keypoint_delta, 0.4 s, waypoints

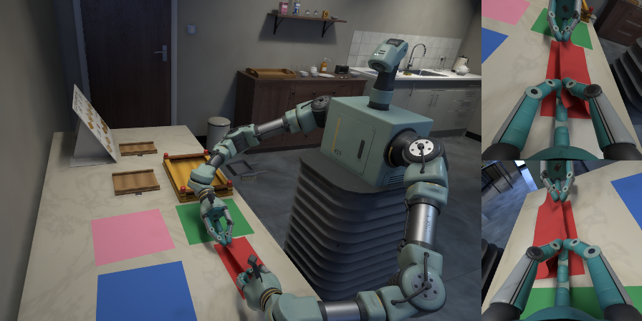R 14 654 800, 44 41 -80, -73 68 -6, 0, tips 0 -5 149, 7 6 148, -7 7 149. L 78 653 657, -29 41 87, 54 -67 50, 0, tips 0 9 148, 5 -5 148, -6 -4 148. Base. Camera 693, 4 43 90, 100 -9 0

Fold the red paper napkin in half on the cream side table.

R490504494494513504503509508t500502497i498496496m503495496 L490504498504508498505517492t500497497i498504496m503502496 B500500500
